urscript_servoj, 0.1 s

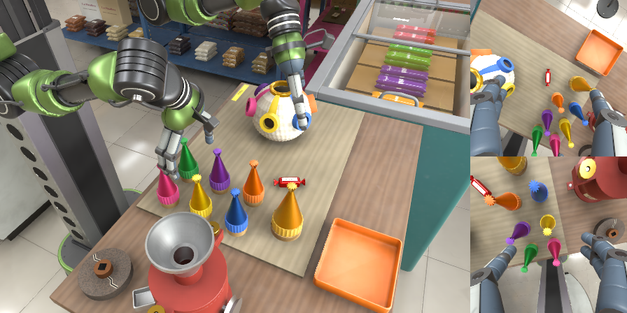R joints -3 12 102 40 -100 114, 538 -129 212, 0 0 -100, -17 -99 0, 102, tips 0 -60 145, 12 58 147, -12 58 147. L joints -13 30 83 24 -78 124, 701 55 273, 24 11 -96, 41 -91 0, 126, tips 0 75 145, 12 -74 147, -12 -74 147. Torso joints 813. Base. Camera 858 -540 688, -34 64 -69, 90 44 -3
servoj([-0.0498, 0.2064, 1.7718, 0.6922, -1.7418, 1.9983]) # right
rq_move(50) # right
set_thumb([0.000, -0.060, 0.145]) # right
set_index([0.012, 0.058, 0.147]) # right
set_middle([-0.012, 0.058, 0.147]) # right
servoj([-0.2284, 0.5258, 1.4509, 0.4113, -1.3563, 2.1618]) # left
rq_move(0) # left
set_thumb([0.000, 0.075, 0.145]) # left
set_index([0.012, -0.074, 0.147]) # left
set_middle([-0.012, -0.074, 0.147]) # left
set_torso([0.813])
set_base([0.000, 0.000, 0.0000])

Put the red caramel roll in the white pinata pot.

servoj([-0.0510, 0.2066, 1.7762, 0.6923, -1.7441, 2.0018]) # right
set_thumb([0.000, -0.060, 0.146]) # right
set_index([0.012, 0.059, 0.147]) # right
set_middle([-0.012, 0.059, 0.147]) # right
servoj([-0.2276, 0.5254, 1.4552, 0.4115, -1.3594, 2.1623]) # left
set_torso([0.800])
set_base([0.000, 0.000, -0.0002])
